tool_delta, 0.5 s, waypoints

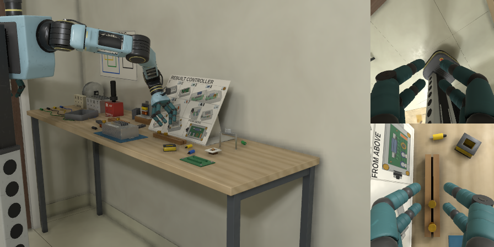R -84 375 1794, 32 87 -38, -76 0 -64, 34, tips 19 -25 131, 19 25 131, -19 25 131, -19 -27 131. L -853 280 2025, 0 100 0, 100 0 9, 21, tips 18 19 131, 19 -19 131, -19 -19 131, -19 19 131. Base. Camera 461, 0 21 98, 100 1 0

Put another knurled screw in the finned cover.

R479500537500500500492t500503500i500497500m500497500r500504500 L500500500500500500499i500500500m500500500r500500500 B500500500
